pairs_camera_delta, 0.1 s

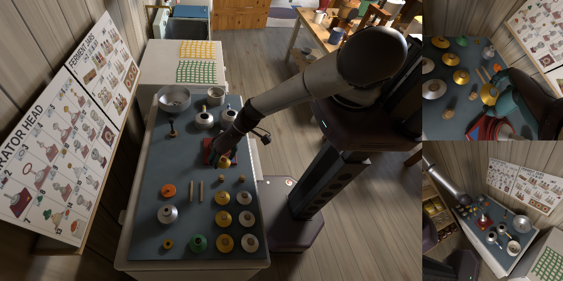R 45 78 811, -6 64 76, -87 35 -36, 55, tips 15 12 124, 24 82 125, 6 82 125, -10 41 64, -21 40 58. Base. Camera 801, 4 -64 -77

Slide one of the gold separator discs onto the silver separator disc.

position x=+1 y=-66 z=-1 rotation rx=+0.0 ry=+0.2 rz=-0.1 grip=-2 thumb thumb_x=+0 thumb_y=+1 thumb_z=+0 index index_x=+0 index_y=-1 index_z=+0 middle middle_x=+0 middle_y=-1 middle_z=+0 ring ring_x=+0 ring_y=+0 ring_z=+0 little little_x=+0 little_y=+0 little_z=+0 | base forward=+0 left=+0 turn_left=+0.0
